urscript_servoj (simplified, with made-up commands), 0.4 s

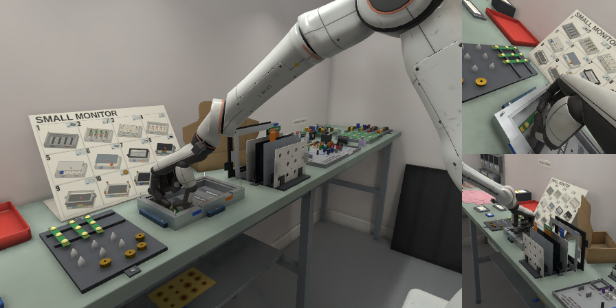R joints 3 23 100 35 31 -69, 722 58 10, 4 4 -100, 91 41 5, 0, tips 24 52 155, 26 78 157, 9 64 90, -14 60 80, -31 59 73. Torso joints 405. Base. Camera 129 449 339, 66 -71 -25, -73 -68 -2
servoj([0.0500, 0.3998, 1.7521, 0.6170, 0.5397, -1.2033])
rq_move(255)
set_thumb([0.024, 0.052, 0.155])
set_index([0.026, 0.078, 0.157])
set_middle([0.009, 0.064, 0.090])
set_ring([-0.014, 0.060, 0.080])
set_little([-0.031, 0.059, 0.073])
set_torso([0.405])
set_base([0.000, 0.000, 0.0000])

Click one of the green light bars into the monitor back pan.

servoj([0.0634, 0.4479, 1.7178, 0.6313, 0.5960, -1.2939])
set_thumb([0.026, 0.059, 0.152])
set_index([0.026, 0.074, 0.155])
set_ring([-0.014, 0.060, 0.081])
set_little([-0.030, 0.059, 0.073])
